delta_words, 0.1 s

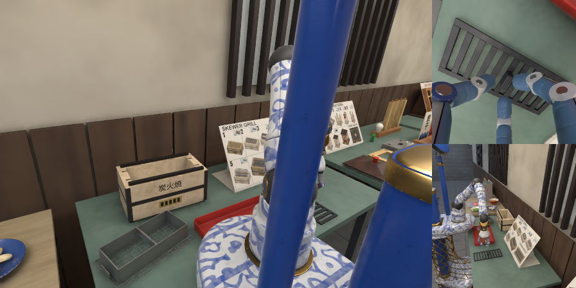R 386 525 857, 0 100 1, -55 0 84, 25, tips 0 -20 147, 18 10 146, -17 10 147. Base. Camera 625, 2 38 92, 100 -5 0

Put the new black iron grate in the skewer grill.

R up 1 near 1 close 1t500500499i500500500m500500500 B512494500
